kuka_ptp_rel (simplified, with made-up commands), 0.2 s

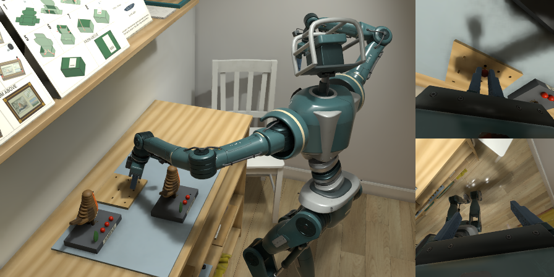R joints 3 122 30 119 -45 99 -139, 287 -302 1187, 0 0 -100, 0 -100 0, 110. L joints 85 78 -94 83 -101 71 -132, 472 556 902, 19 17 -97, -65 76 0, 16. Torso joints 385. Base. Camera -668 1391 1979, 57 -63 -53, -73 -68 2

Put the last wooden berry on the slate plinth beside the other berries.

L: PTP_REL {A1 2.99, A2 1.12, A3 2.52, A4 1.62, A5 0.15, A6 5.36, A7 -0.86}
L: GRIP(6.7)
